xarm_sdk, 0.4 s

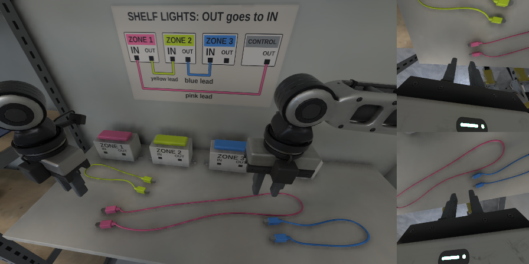R 330 -161 146, 0 0 -100, -17 -99 0, 28. L 366 265 133, 2 5 -100, -39 -92 -5, 28. Base. Head -3 36. Camera 127 -5 452, 81 -4 -59, -5 -100 0
right.set_servo_cartesian([329.9, -160.6, 145.7, -179.9, 0.0, -9.8])
right.set_gripper_position(219)
left.set_servo_cartesian([365.5, 264.7, 132.9, -177.0, 0.2, -22.8])
left.set_gripper_position(219)
base.move(0.0, 0.0, 0.0)
head.move(-3.1, 36.1)

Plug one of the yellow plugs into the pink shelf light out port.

right.set_servo_cartesian([330.2, -160.7, 145.6, -179.9, 0.0, -9.8])
left.set_servo_cartesian([388.9, 219.0, 94.3, -167.1, 0.0, -61.4])
